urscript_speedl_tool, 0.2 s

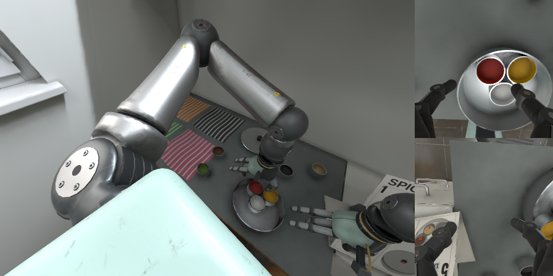R 352 495 56, 1 100 0, -86 1 51, 79, tips 0 -50 145, 23 102 129, 0 47 147, -23 102 129. L 186 510 236, 4 100 4, 77 0 -64, 79, tips 0 49 145, 23 -103 129, 0 -47 147, -23 -103 129. Base. Head 45 48. Camera 1388, 0 74 67, 100 0 0

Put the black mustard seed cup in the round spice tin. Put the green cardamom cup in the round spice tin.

speedl(in_tool([-0.064, 0.070, 0.004, -0.02, -0.02, 0.23]), a=5) # right
rq_move(96) # right
set_thumb([0.000, 0.000, 0.000]) # right
set_index([0.000, 0.000, 0.000]) # right
set_middle([0.000, 0.000, 0.000]) # right
set_ring([0.000, 0.000, 0.000]) # right
speedl(in_tool([-0.020, -0.090, -0.008, 0.03, -0.05, -0.64]), a=5) # left
rq_move(95) # left
set_thumb([0.000, 0.000, 0.000]) # left
set_index([0.000, 0.000, 0.000]) # left
set_middle([0.000, 0.000, 0.000]) # left
set_ring([0.000, 0.000, 0.000]) # left
set_base([0.000, 0.000, 0.00])
set_head([0.00, 0.00])
